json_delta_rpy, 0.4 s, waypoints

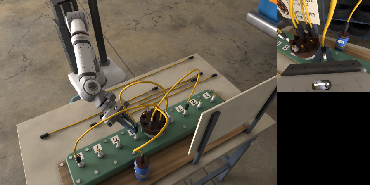R 711 -90 147, 80 35 -48, 40 -92 1, 14. Base. Camera 1095 -310 867, -55 36 -76, 57 82 -3

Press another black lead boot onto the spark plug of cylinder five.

{"arm": {"position": {"x": 0.3, "y": 0.2, "z": -15.9}, "rotation": {"roll": -0.2, "pitch": 0.9, "yaw": 0.5}, "grip": 0.00}, "base": {"forward": 0.1, "left": 0.0, "turn_left": 0.0}}
